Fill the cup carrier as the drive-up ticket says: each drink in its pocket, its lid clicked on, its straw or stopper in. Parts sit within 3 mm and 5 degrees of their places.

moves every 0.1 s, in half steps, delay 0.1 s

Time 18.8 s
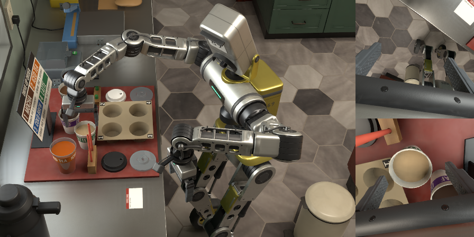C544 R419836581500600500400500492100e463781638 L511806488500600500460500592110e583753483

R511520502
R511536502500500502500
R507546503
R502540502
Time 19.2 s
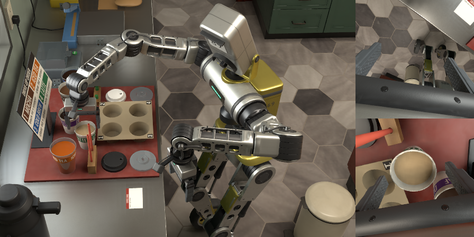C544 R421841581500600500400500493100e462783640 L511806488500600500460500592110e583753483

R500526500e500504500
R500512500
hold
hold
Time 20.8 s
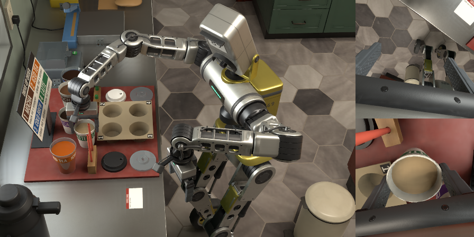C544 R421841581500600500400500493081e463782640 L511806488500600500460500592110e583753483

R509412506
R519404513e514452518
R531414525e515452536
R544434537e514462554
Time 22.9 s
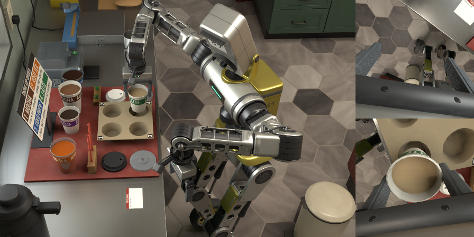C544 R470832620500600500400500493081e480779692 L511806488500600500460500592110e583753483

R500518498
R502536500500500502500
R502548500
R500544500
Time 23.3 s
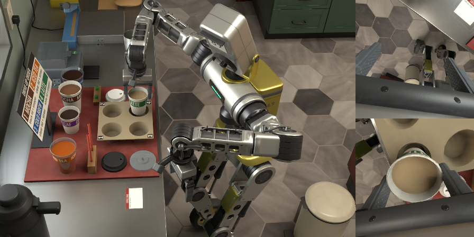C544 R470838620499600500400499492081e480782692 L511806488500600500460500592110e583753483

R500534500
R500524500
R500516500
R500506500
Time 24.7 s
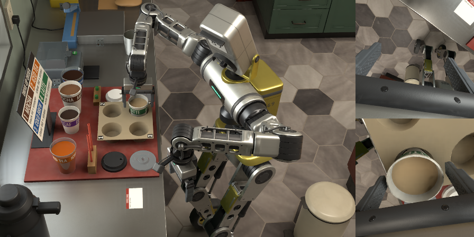C544 R470846620499600500400499493099e479784692 L511806488500600500460500592110e583753483

R493442503e509478504
R481422508e511472504
R461422518e512480508
R440436530
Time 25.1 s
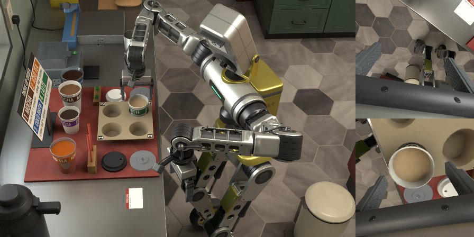C544 R467832621499600499400498492099e481779693 L511806488500600500460500592110e583753483

R423456537
R414472541500500500510
R410488541
R408498542
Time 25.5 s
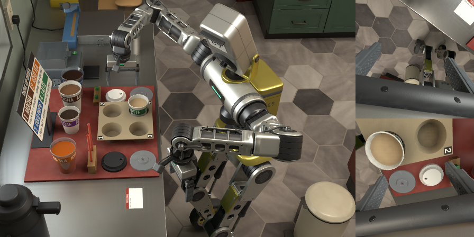C544 R450823630499600499400499493109e482780694 L511806488500600500460500592110e583753483

R408504542
R408508542e486494482
R408512542
R408512542
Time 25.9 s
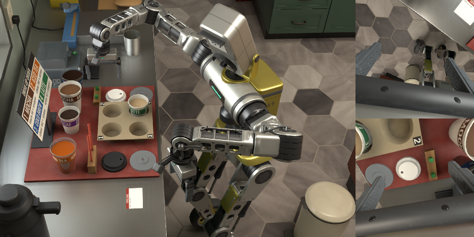C544 R430824639500600499400500493109e479779690 L511806488500600500460500592110e583753483

R408514542
R408512542
R410512539
R417512536502500500500
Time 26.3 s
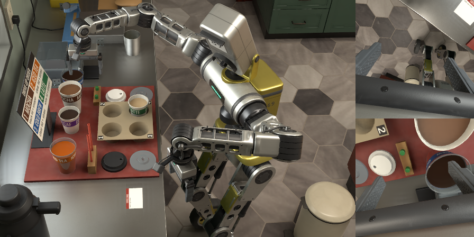C544 R410826648500600499400500493109e472780681 L511806488500600500460500592110e583753483

R438510526
R460508516
R481504508
hold
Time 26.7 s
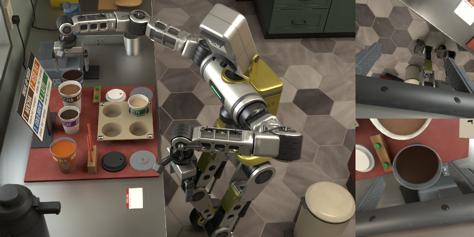C544 R399828653501600499400500493109e468781672 L511806488500600500460500592110e583753483

R498500500500500502500
hold
R500502500
R500512500
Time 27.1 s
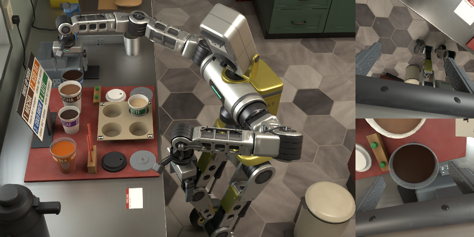C544 R398828654500600500400500492109e468781672 L511806488500600500460500592110e583753483

R500524500
R500538500
R502544500e500512508
R502538502e501508508
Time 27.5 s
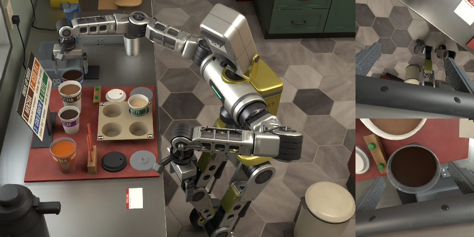C544 R398834654500600500400500492109e468784674 L511806488500600500460500592110e583753483

R500524502
hold
hold
R500500500502500500481
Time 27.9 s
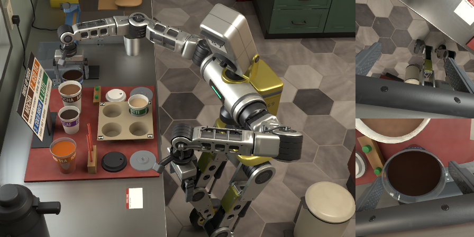C544 R398839654500600500400500492109e468785674 L511806488500600500460500592110e583753483

hold
R500500500500500500500
R500500500
hold
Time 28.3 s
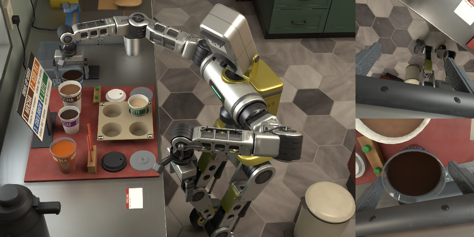C544 R398839654500600500400500493107e468785674 L511806488500600500460500592110e583753483

hold
R498500498500500500495
hold
hold
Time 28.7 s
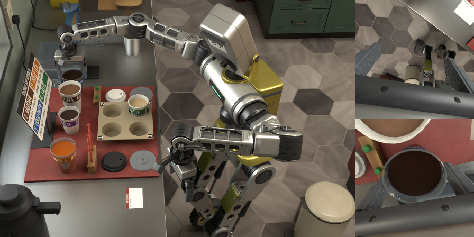C544 R399839654500600500400500493093e468785674 L511806488500600500460500592110e583753483

hold
R500490500
R502476500
R508450499
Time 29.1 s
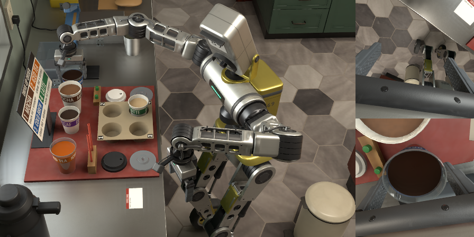C544 R398837654500600500400500492093e468784674 L511806488500600500460500592110e583753483

R520430496
R540418495
R559418491e535464546
R576428484
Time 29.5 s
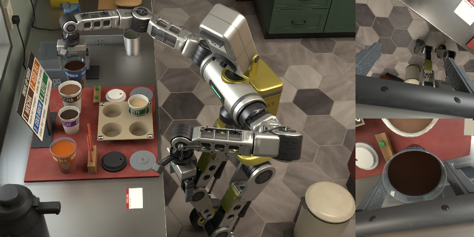C544 R406821653499600500400499493093e473778680 L511806488500600500460500592110e583753483

R589442477
R594454470
R595464464
R596472458
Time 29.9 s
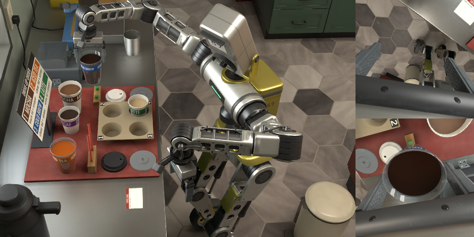C544 R426811646499600500400499493093e480776690 L511806488500600500460500592110e583753483

R594478450
R591480442e512488508
R587480435e506480497
R582484428e497476484
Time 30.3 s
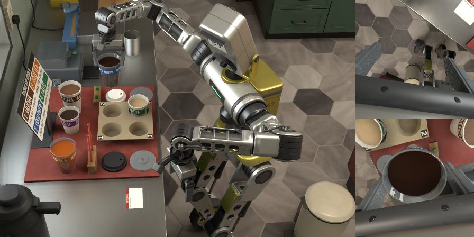C544 R446807635499600500400499493093e483774692 L511806488500600500460500592110e583753483

R577488422e489472474
R570492416e483468463
R565498411e481464451
R558510408
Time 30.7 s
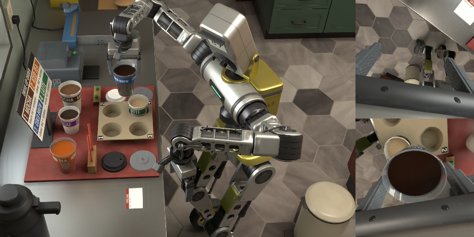C544 R461805617499600500400499493093e480767685 L511806488500600500460500592110e583753483

R552520407
R542538411
R534554420e476488435
R522564443
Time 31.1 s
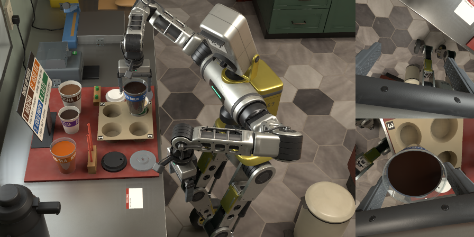C544 R470813599499600501400499493093e474763670 L511806488500600500460500592110e583753483

R514564465
R506550480
R502530491
R502514498
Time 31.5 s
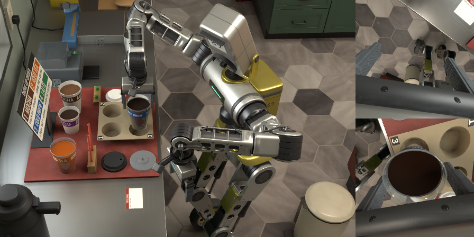C544 R472824594500600500400500493093e471766666 L511806488500600500460500592110e583753483

hold
hold
hold
R500504498
R498516498
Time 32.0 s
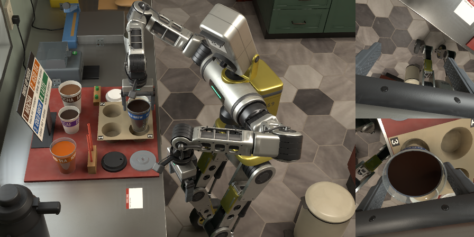C544 R472826594500600500400500493093e471767666 L511806488500600500460500592110e583753483

R498532500
R498544500
R500542500e493512497
R500532500e496508499
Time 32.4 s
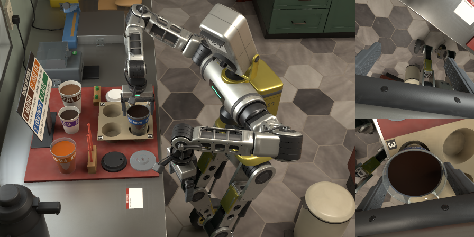C544 R472834594500600500400500493093e469770665 L511806488500600500460500592110e583753483

R500520500e498506498
R502514500e498504498
hold
hold
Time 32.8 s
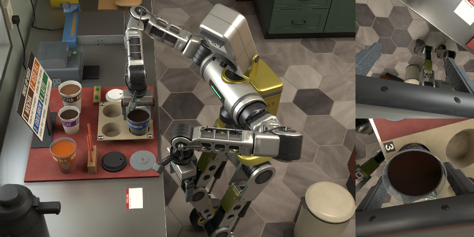C544 R472838594500600500400500493093e468771665 L511806488500600500460500592110e583753483

hold
R500504500500500500516
hold
hold
hold
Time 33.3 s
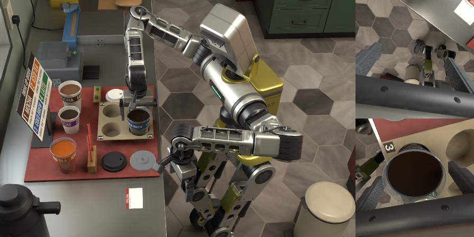C544 R472838594499600500400499493109e468771665 L511806488500600500460500592110e583753483

hold
hold
R500484500
R498466500
R493440495498502500500
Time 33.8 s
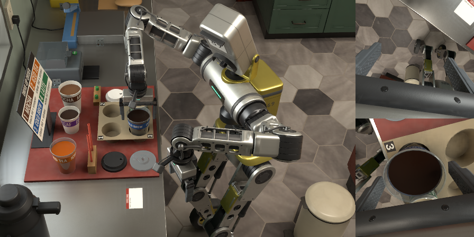C544 R472835594499600500400499493109e469770665 L511806488500600500460500592110e583753483

R486420490496504501500
R470414479494506501500e513468493
R451422468492510501500
R435436457488514502500
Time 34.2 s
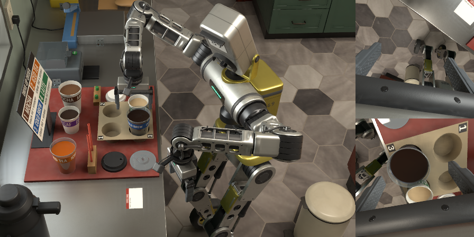C544 R465817589499600496400498498109e471764664 L511806488500600500460500592110e583753483

R425450449486518503500
R419464446484520503500e494494458
R414476445484520503500e492500457
R412484443484520503500e489508451
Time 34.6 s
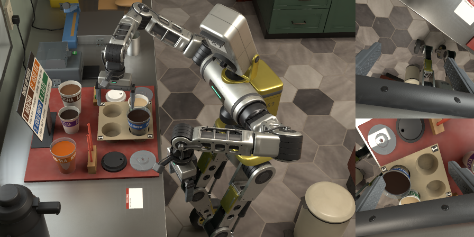C544 R448809578496599485401498512109e470763655 L511806488500600500460500592110e583753483

R412490441482520503500e490510447
R412496441483520505500e492512445
R410498442483520505500e492518438
R410504442483520505500e491526430
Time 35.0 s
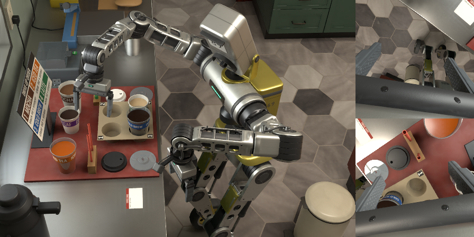C544 R426807564490596473404498529109e468766642 L511806488500600500460500592110e583753483

R412512443482520503500e496528425
R421532448484520503500
R433552456489516504500
R451574468491512504500
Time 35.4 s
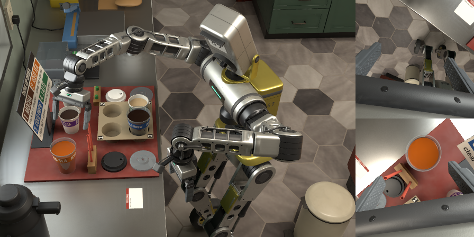C544 R412813554485593465408500540109e467774626 L511806488500600500460500592110e583753483

R470584481
R484568493
R495542497498502502500
R500520498
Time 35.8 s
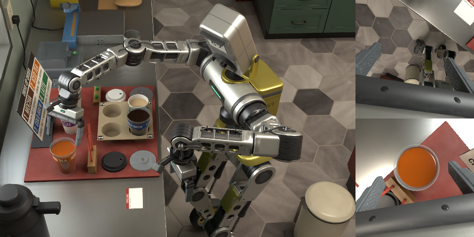C544 R407827551483591463410500543109e465782625 L511806488500600500460500592110e583753483

R500508500
hold
hold
R498510498
R495522495
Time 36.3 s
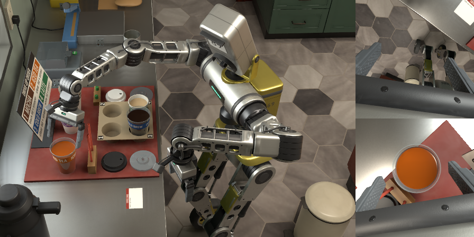C544 R407828551482591463410500543109e465783625 L511806488500600500460500592110e583753483

R492538487
R491546483
R493538485
R496522491
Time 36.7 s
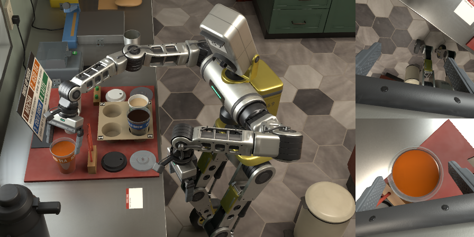C544 R406836549483591463410500543109e466788620 L511806488500600500460500592110e583753483

R497510496
hold
hold
R500500500500500500481
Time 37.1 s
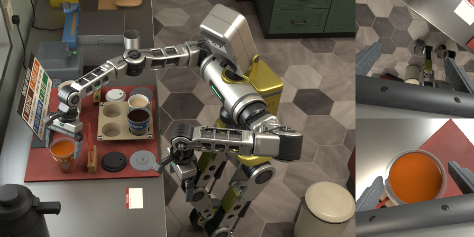C544 R405838548482591463410500543109e466789619 L511806488500600500460500592110e583753483

hold
hold
R500500500500500500496
hold
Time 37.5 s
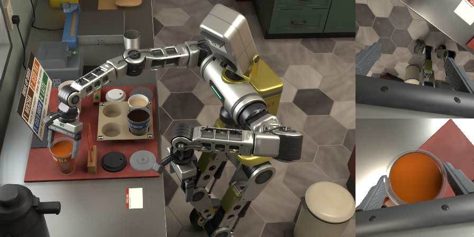C544 R405838548482591463410500543093e466789619 L511806488500600500460500592110e583753483

hold
R500490500
R500476502
R501452506500500500500e502472502
R503434516e503458514
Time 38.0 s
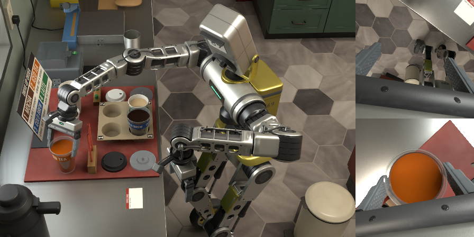C544 R405834549483592464410500543093e466786619 L511806488500600500460500592110e583753483

R507422537
R511422559
R514432577
R521448588
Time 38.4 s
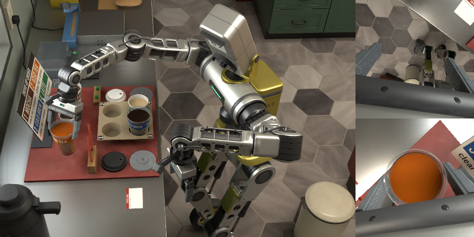C544 R407818560482591464410500543093e465776634 L511806488500600500460500592110e583753483

R528462592
R534472593e511478612
R540480594e516486609
R546486595e524492607
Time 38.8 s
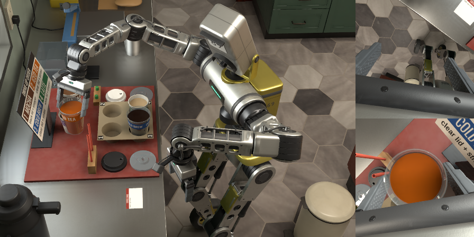C544 R414812580482591463410500544093e466772658 L511806488500600500460500592110e583753483

R552490592e529500602
R555496589e535508599
R559502585e538516593
R564506580e543522588
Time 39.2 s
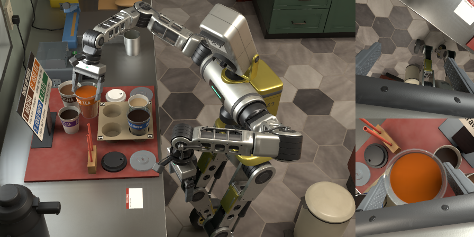C544 R426812600482591463410500544093e474773680 L511806488500600500460500592110e583753483

R565516575e546528583
R564528567e547534575
R552538551
R535544534
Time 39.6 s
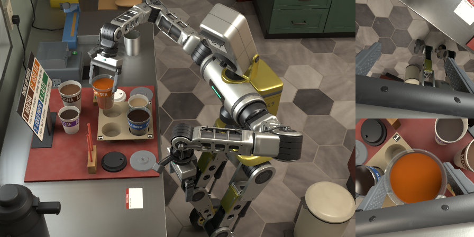C544 R439817614482591463410500544093e484781696 L511806488500600500460500592110e583753483

R519538517
R509526506
R502512502
R500502500
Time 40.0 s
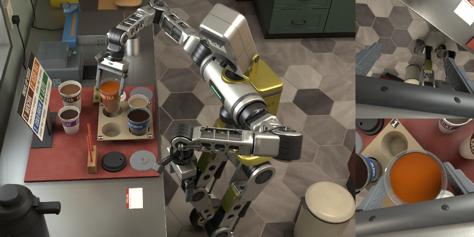C544 R442824616483591463410500543093e486784699 L511806488500600500460500592110e583753483

hold
hold
R500506500
R500518500
R500536500
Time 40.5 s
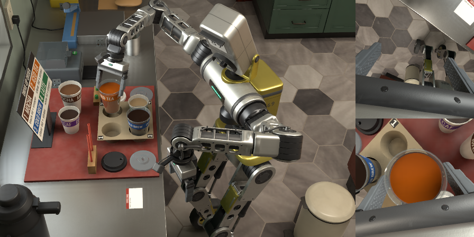C544 R442826616483591464410500543093e486785699 L511806488500600500460500592110e583753483

R502546500
R502544502
R500534502
R500524500
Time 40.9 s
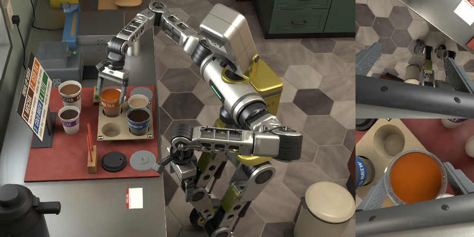C544 R442836616483591463410500543093e486787700 L511806488500600500460500592110e583753483

R502514500
R502506500
hold
hold
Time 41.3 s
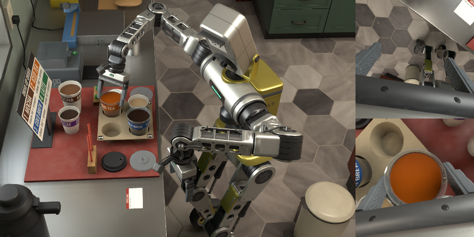C544 R442837616482591463410500543093e486788700 L511806488500600500460500592110e583753483

hold
R500504500500500498517
hold
hold
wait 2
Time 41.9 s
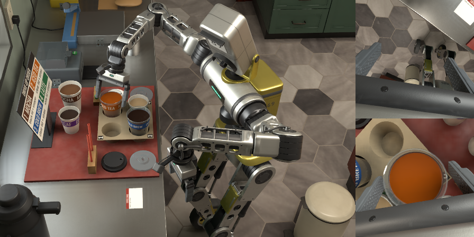C544 R442838616483591463410501543110e486788700 L511806488500600500460500592110e583753483

hold
R500486500
R500470500
R496450501502500500500e497480493
R486438503504502499500e494472489
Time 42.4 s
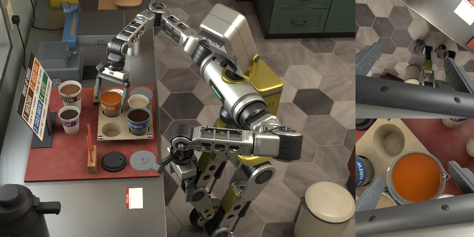C544 R442832616483592464410500543110e486786699 L511806488500600500460500592110e583753483

R465444509509506494500
R440460517515510491500
R421478521518514488500
R411494523522516486500
